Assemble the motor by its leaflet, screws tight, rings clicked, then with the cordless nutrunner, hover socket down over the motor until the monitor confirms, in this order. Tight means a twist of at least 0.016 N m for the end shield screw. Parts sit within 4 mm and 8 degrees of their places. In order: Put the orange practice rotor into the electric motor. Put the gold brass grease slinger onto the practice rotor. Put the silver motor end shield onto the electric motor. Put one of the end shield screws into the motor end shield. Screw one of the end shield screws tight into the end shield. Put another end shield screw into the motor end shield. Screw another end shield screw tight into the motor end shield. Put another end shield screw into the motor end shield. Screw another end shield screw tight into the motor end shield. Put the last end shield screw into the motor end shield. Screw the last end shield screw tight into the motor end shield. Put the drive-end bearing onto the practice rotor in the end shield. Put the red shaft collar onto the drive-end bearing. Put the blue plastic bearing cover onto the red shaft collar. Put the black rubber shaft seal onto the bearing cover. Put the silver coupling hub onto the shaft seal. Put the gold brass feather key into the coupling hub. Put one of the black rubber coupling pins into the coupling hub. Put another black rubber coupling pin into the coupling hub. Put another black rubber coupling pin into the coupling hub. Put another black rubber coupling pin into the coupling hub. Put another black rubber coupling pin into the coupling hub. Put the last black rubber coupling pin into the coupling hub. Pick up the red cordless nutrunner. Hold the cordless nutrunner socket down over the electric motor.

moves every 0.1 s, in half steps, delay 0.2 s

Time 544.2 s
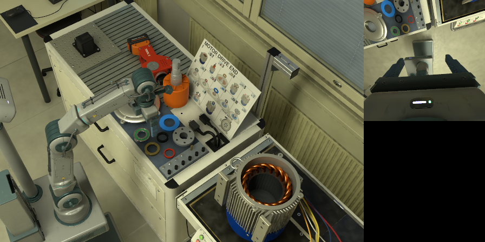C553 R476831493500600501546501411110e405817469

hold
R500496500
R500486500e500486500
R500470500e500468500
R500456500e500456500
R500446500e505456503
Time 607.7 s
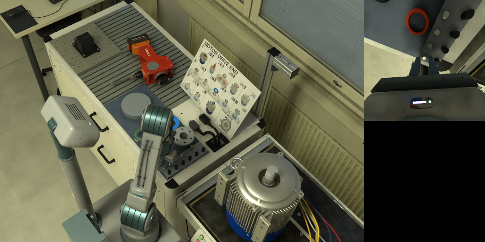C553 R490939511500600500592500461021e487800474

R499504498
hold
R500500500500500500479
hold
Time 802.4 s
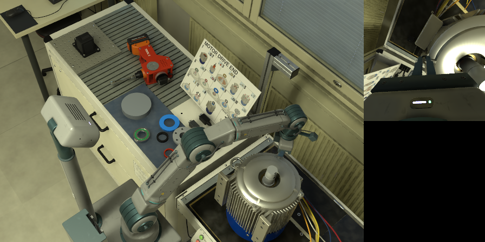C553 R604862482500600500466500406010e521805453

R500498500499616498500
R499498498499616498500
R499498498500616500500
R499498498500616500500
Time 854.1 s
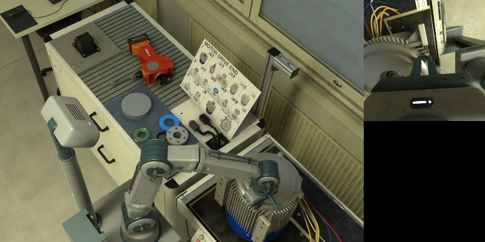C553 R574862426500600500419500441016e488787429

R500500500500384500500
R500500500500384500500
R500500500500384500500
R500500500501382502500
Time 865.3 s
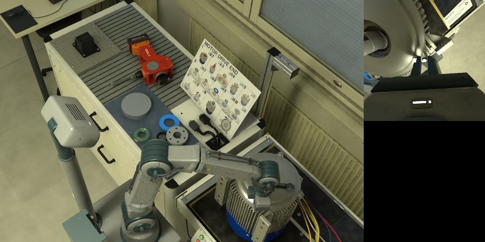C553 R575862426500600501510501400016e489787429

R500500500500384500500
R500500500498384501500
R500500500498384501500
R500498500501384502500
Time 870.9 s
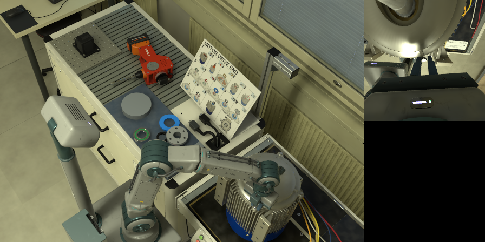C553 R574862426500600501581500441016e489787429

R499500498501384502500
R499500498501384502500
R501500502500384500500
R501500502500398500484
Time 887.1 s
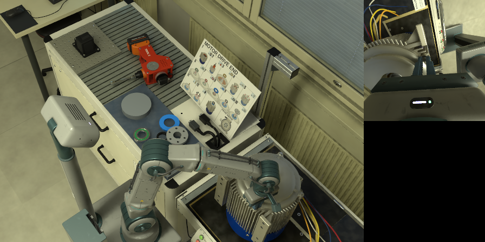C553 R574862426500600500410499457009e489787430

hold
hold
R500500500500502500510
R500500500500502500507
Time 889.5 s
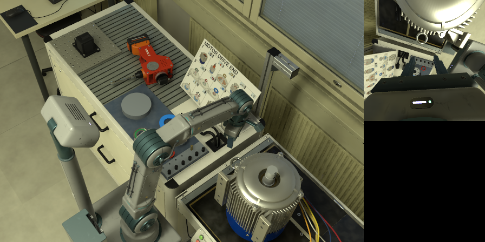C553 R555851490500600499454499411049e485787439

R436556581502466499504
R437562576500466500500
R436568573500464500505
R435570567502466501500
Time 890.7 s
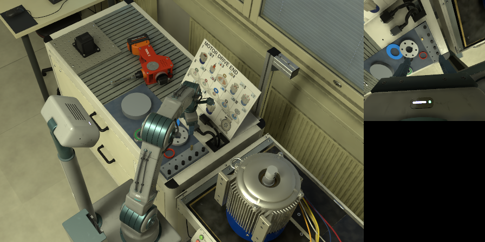C553 R514892534500600500526500403076e489794461

R416568543502468501505
R413570539502468501500
R413570537500468500504
R410568536500468500500
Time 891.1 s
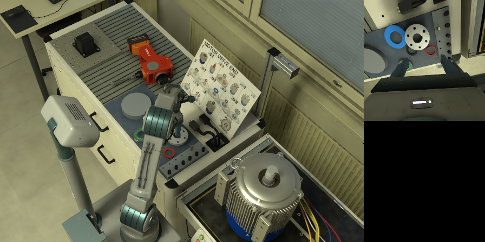C553 R497907544500600499548499412085e488799472

R410566534500470500504
R409566530502470501500
R412564527502470499500
R429550521500476500500
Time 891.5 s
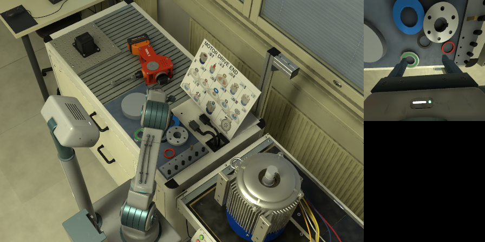C553 R479921551500600499566499425093e485806485

R452534513500484500500
R475516507
R488506503502496501500
hold
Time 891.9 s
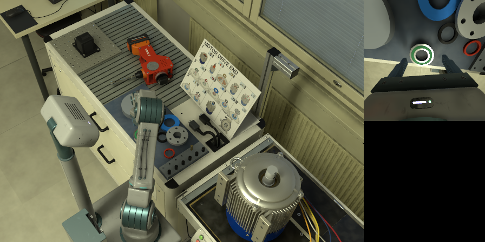C553 R464932556500600499578499438093e479814494

hold
hold
hold
hold
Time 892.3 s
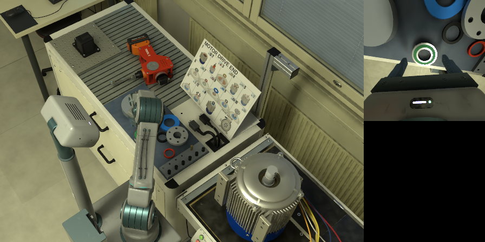C553 R462933556500600500580500439093e479814495

R499512498
R499526496
R499534496
R499534498
R499526498
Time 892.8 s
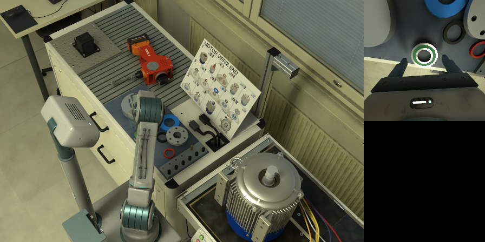C553 R462936556500600500579500439093e479815496

R499516498
R500506500
hold
hold
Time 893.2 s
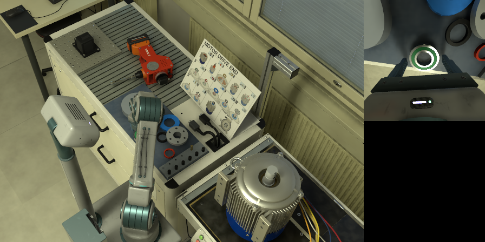C553 R462941556500600500579500439093e478818498

R500500500500500500460
R500500500500500500460
R502500499500500500460
R502500499500500500490
R502500499500500500490
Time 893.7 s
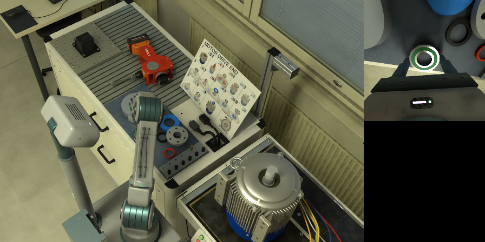C553 R462941556500600500579500439079e478818498

R502500499500500500490
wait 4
R500484500e507494494
R502468499
R509446496
R520432489
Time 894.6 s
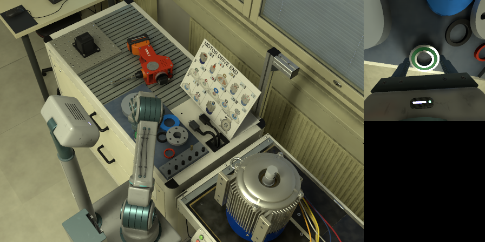C553 R462940556500600500579500439079e479818498

R542426479
R562426469
R579424463
R582424458
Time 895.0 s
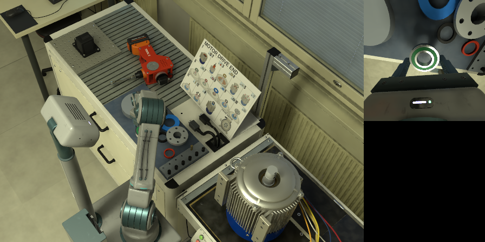C553 R467928553500600500580500439079e482810490

R583424455
R581426454
R581426454
R580424452
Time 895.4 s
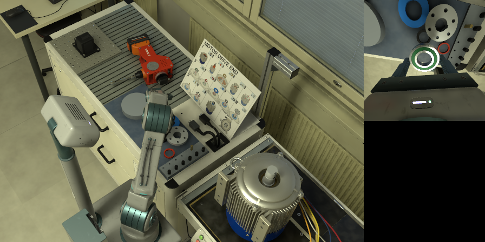C553 R483913545500600500580500439079e488801476

R580424452
R580424450498502499500
R580426450
R579424448
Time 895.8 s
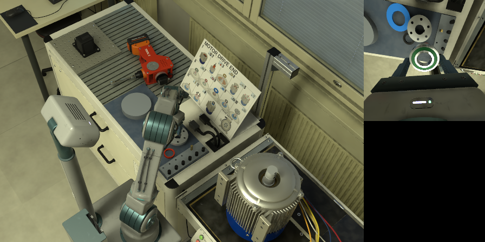C553 R500898535500600500580500440079e489794461

R577424447
R576424445
R575426445500500500500
R575426445
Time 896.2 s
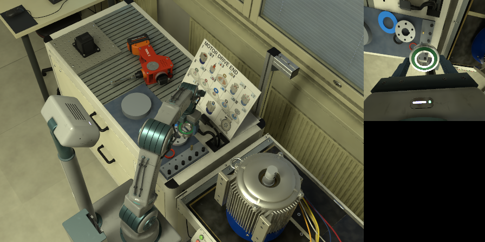C553 R516882524500600500579500439079e487790450

R575426441
R575426439
R576430436
R576434436
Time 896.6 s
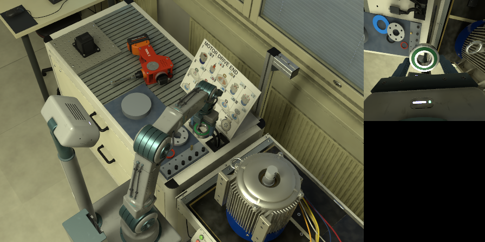C553 R531867513500600500579500439079e484788442

R575440433
R577442430
R578446426
R577452424
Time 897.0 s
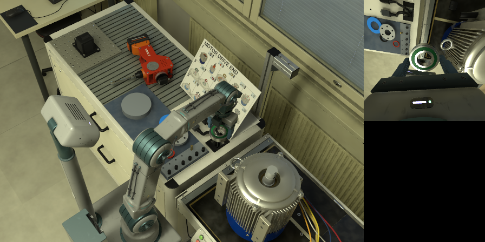C553 R547854500500600500579500439079e485787439

R579456421
R578458419
R577464416
R577470414
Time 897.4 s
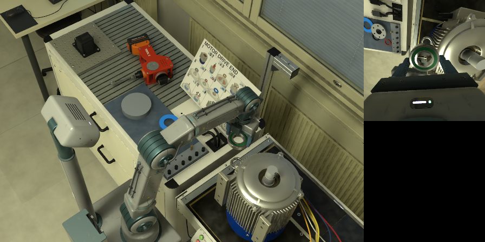C553 R563843484500600500579500439079e489788437

R574478412
R570486413
R557492427
R540496448
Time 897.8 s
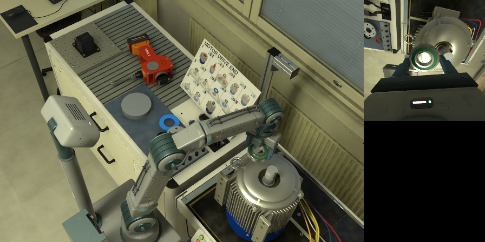C553 R579837466500600500579500439079e498790436

R523496471
R512496484
R506498492
R501498496
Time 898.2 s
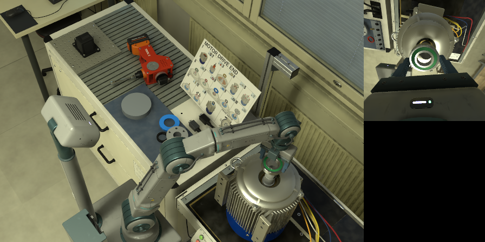C553 R588836455500600500579500439079e504792435

hold
hold
hold
R500498500
hold
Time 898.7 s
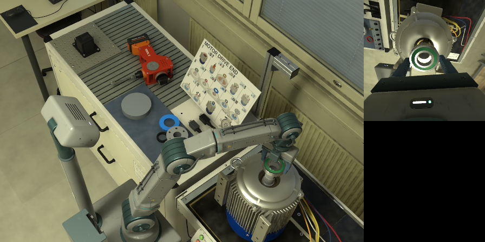C553 R589836454500600500579500439079e505792435

hold
R500506500
R500516500
R500522500
R498524501
R498526501
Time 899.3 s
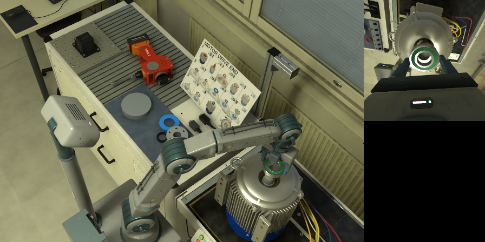C553 R589839454500600500579500439079e505792435

R498530501
R500536500
R499542498
R499546498
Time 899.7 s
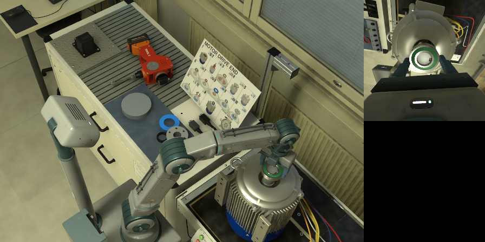C553 R589845454500600500579500439079e504792435

R498548501
R500542500
R500534500
R499520498
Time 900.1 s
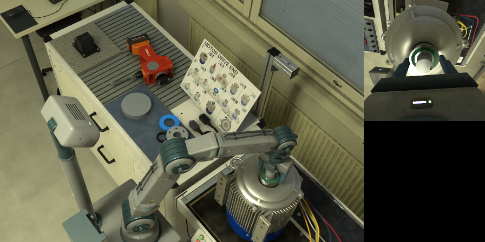C553 R589856454500600500579500439079e504792435

R498510499
R500502500
hold
hold
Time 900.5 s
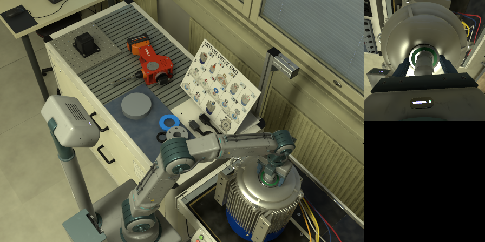C553 R589860454500600500579500439079e504792435

hold
R500500500498500501512
hold
R500500500500500500500
R500500500
R500498500
